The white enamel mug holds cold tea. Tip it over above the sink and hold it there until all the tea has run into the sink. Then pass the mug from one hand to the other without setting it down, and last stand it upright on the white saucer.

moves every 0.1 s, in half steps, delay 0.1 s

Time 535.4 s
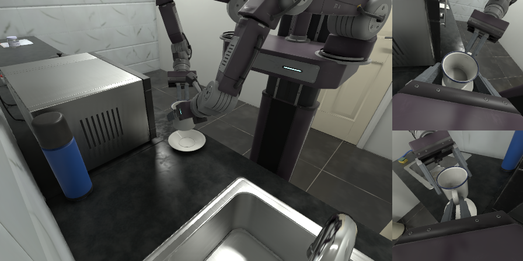C534 R488595421507561421400500491013e473490475 L489592407463559572589500546104e544499375

R508508508500502500500 L530450441500502500507
R514524519500506500500 L534452443
R516540529500512500500 L533460453500502500500
R519548537500514500500 L527474468498502499500
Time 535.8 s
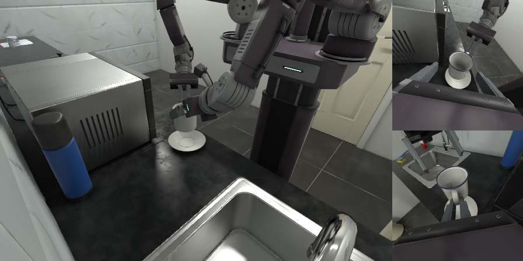C534 R489599424505561421400500494013e472493478 L495582395463559572589500545110e550491369

R518546534502514501500 L518486484498504499500
R510542522502514501500 L509494495
R506530511
R503514503500504500500
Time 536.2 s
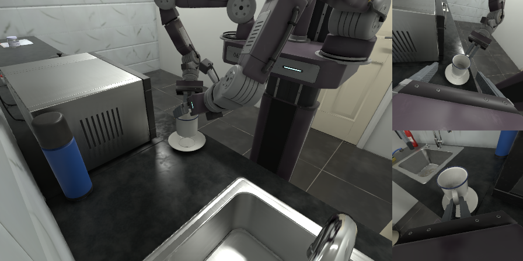C534 R492609429497562421400500505013e471507488 L497579392465560572590500544110e553489367

L503498499
hold
R504496500
R504506500
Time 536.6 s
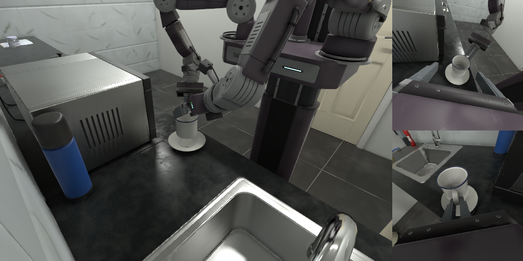C534 R492610430496562422400500506013e471509489 L497579392465560572590500544110e553489366

R502526501
R501540503497500501500
R501544503
R502536501
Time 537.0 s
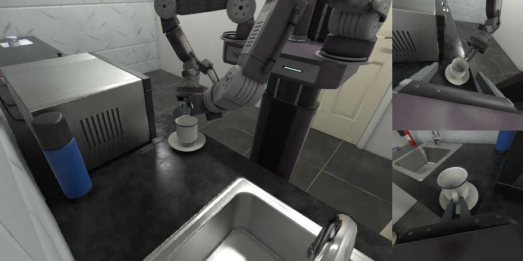C534 R492616430496561421400500506013e471515489 L497579392465560572590500544110e553489367

R504524500
R504512500
hold
hold
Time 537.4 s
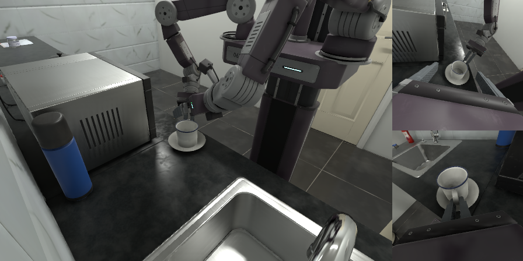C534 R492621430495561421400500506013e471521489 L497579392465560572590500544110e553489367

R502498501
hold
R502498501499500502523
hold
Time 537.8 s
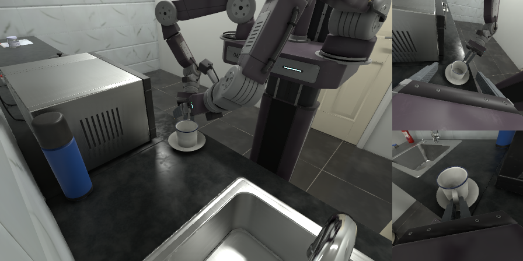C534 R492621430495561421400500506013e471521490 L497579392465560572590500544110e553489367

R502498501500500500500
hold
R504490511500500500509
R504474530
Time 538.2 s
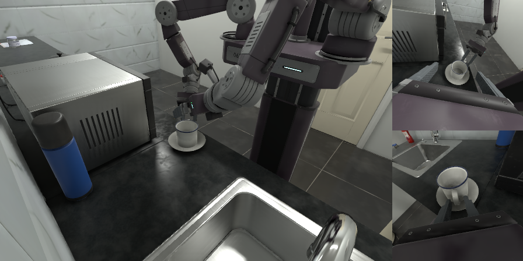C534 R492621430495561421400500506045e471521490 L497579392465560572590500544110e553489367

R505458553500500500518
R507448564
R507448564500498500517
R505456553
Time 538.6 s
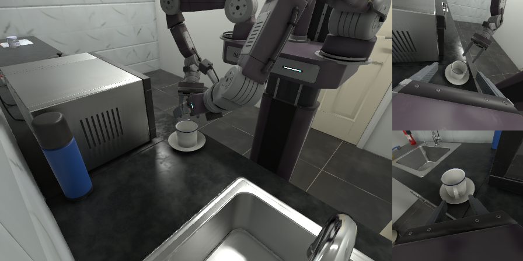C534 R492612442495561421400500506076e475512503 L497579392465560572590500544110e553489366

R505472535
R504488515
hold
R503498499500500500500
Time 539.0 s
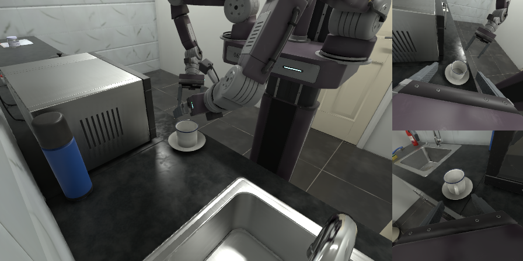C534 R493607448495561421400500505080e481505512 L497579392465560572590500544110e553489366

hold
hold
hold
hold
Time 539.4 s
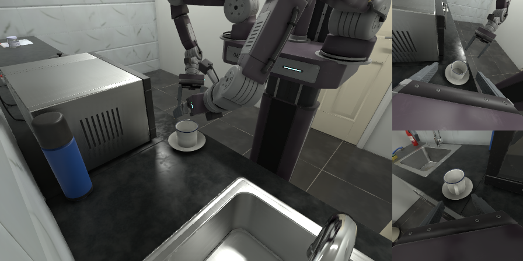C534 R493607448495561421400500506080e481505512 L497579392465560572590500544110e553489366

L503498499
hold
hold
hold
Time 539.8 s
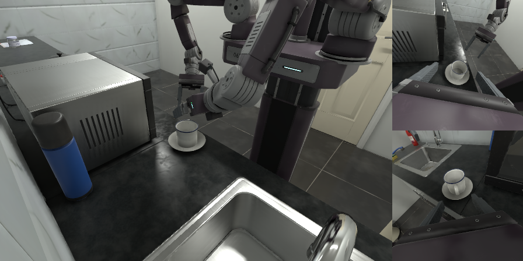C534 R493607448495561421400500506080e481505512 L497579392465560572590500544110e553489366

hold
hold
hold
hold
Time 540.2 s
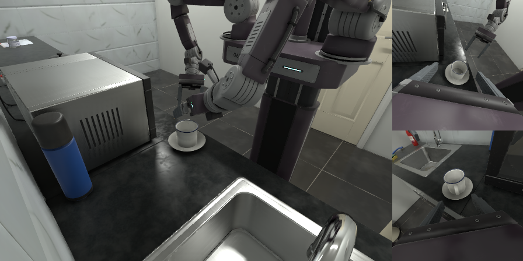C534 R493607448495561421400500506080e481505512 L497579392465560572590500544110e553489366

hold
hold
hold
hold
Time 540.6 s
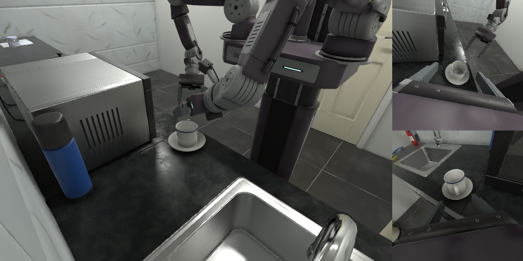C534 R493607448495561421400500506080e481505512 L497579392465560572590500544110e553489366

done
